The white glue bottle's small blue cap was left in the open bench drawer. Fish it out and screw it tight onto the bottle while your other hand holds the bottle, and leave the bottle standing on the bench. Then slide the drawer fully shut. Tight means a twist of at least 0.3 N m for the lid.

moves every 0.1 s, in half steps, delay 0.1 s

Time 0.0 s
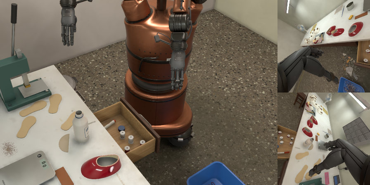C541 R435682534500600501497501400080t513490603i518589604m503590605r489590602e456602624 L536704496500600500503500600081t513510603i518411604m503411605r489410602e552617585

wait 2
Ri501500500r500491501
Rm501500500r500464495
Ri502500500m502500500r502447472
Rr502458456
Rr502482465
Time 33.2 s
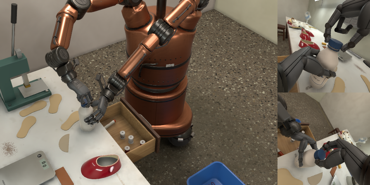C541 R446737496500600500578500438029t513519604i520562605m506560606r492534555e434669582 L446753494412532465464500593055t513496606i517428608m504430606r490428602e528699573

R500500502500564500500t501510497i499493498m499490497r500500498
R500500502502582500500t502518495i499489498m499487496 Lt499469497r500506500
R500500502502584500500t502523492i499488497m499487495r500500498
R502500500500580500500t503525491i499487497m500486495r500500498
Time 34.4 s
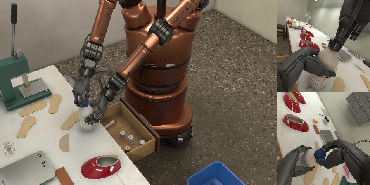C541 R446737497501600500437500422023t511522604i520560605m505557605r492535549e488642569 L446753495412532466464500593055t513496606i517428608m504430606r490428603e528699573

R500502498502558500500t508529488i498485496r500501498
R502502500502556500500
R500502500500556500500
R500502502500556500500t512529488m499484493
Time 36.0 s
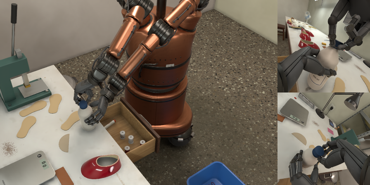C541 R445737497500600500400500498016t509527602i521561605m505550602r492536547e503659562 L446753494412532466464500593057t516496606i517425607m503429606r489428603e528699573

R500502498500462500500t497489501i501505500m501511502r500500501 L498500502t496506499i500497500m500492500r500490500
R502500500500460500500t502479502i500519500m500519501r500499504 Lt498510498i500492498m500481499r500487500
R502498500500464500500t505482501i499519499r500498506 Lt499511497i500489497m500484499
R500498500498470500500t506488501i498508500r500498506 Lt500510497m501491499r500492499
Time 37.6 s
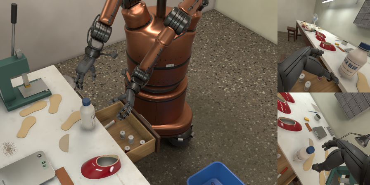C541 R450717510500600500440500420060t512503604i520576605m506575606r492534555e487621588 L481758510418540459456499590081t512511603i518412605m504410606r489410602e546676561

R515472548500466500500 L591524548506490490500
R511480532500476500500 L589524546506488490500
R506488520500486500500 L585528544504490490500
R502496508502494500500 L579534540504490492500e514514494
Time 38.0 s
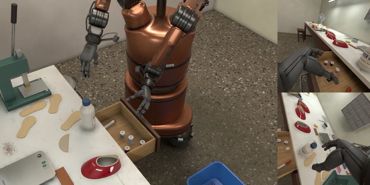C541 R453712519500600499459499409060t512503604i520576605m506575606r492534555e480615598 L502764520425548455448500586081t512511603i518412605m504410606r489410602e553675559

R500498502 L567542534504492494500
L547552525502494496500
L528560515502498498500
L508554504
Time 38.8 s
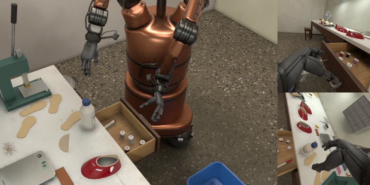C541 R453712520500600500461500408060t512503604i520576605m506575606r492534555e479615598 L514782526429552452444500583081t512511603i518412605m504410606r489410602e554690558

hold
L494500496
L490500492
L482500488
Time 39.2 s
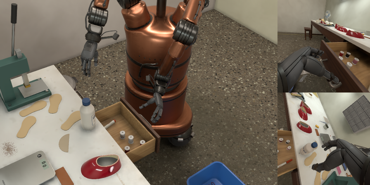C541 R453712520500600500461500408060t512503604i520576605m506575606r492534555e479615598 L513783525429552452444500583081t512511603i518412605m504410606r489410602e553690559

L472498483
L459498475
L447500465
L433498456
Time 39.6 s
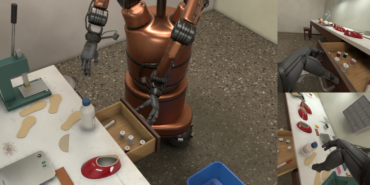C541 R453712520500600500461500408060t512503604i520576605m506575606r492534555e479615598 L507783521430553452443500582081t512511603i515410603m504410606r489410602e550691560

L419500444500502500500
R498502498 L413500442t502499501
L413500442
L415498442i504502501
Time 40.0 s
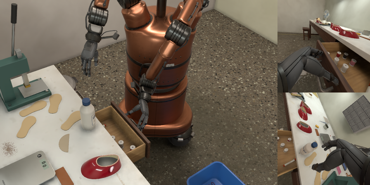C541 R453712520500600500461500408060t512503604i520576605m506575606r492534555e479615598 L492783511430553451443500582081t511512603i514410603m504410606r489410602e543695563

L419498446t503497501
L429498452i505503501
L439498459t503496502
L451498467i506503502
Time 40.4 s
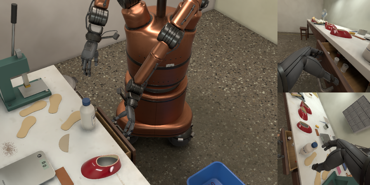C541 R453712520500600500461500408060t512503604i520576605m506575606r492534555e479615598 L477783501430553452443499582081t512513602i515411604m504410606r489410602e536702568

L459498475t503495502i506502501
L467498479t503495502i506503501
L474498483i506504502
L482498486i506504502
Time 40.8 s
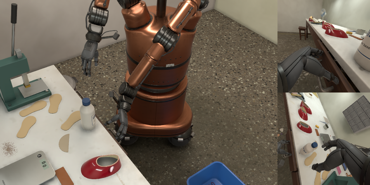C541 R453712520500600500461500408060t512503604i520576605m506575606r492534555e479615598 L471783497430553452443499582081t513511603i516409603m504410606r489410602e533708572

R498500498 L484496488i507505502
Lt503495502
Li507505502
Lt504494502i508505502
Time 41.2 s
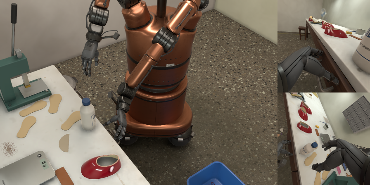C541 R453711520500600500461500408060t512503604i520576605m506575606r492534555e479615598 L471783496430553451442499582081t512512603i516410604m504410606r489410602e533709572

R498502498
Lt504493502i508506502
L486496490
L492496492t505493502i509507502
L500492498t505492503
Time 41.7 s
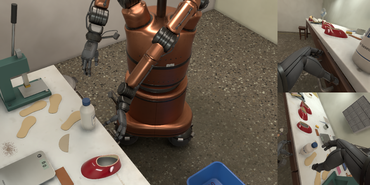C541 R453712520500600500461500408060t512503604i520576605m506575606r492534555e479615598 L471783497430553452443498582081t512511603i517409603m504410606r489410602e533708572

L514484508
L531474521i507508503
R500498502 L551468535t499502499i501503501
L563462539t497505498i495497499
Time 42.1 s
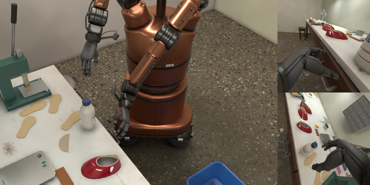C541 R453712520500600500461500408060t512503604i520576605m506575606r492534555e479615598 L477779501430552452444500583079t516505605i525416606m504410606r489410602e537697566

L561460539t497505498i494495498
L551464535t498504499i495495499e524440483
L537474525
L522482515
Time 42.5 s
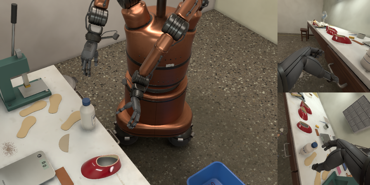C541 R453712520500600500461500408060t512503604i520576605m506575606r492534555e479615598 L488771508429552452444500583081t513511603i518411604m504410606r489410602e543684562

R500500500
L502498502
hold
hold
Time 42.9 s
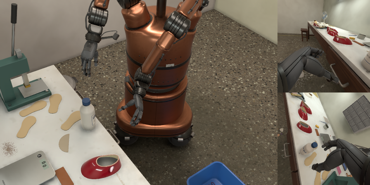C541 R453712520500600500461500408060t512503604i520576605m506575606r492534555e479615598 L489770509430552452444500583081t513511603i518411604m504410606r489410602e544682562

L500498500
hold
hold
hold
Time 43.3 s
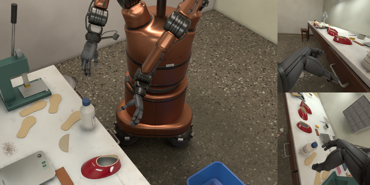C541 R453712520500600500461500408060t512503604i520576605m506575606r492534555e479615598 L489770509430552452444500583081t513511603i518411604m504410606r489410602e544682562

hold
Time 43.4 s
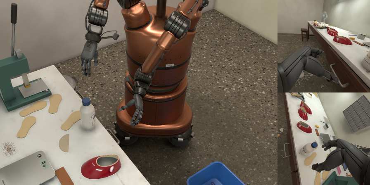C541 R453712520500600500461500408060t512503604i520576605m506575606r492534555e479615598 L489770509430552452444500583081t513511603i518411604m504410606r489410602e544682562

hold
hold
hold
hold
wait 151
done
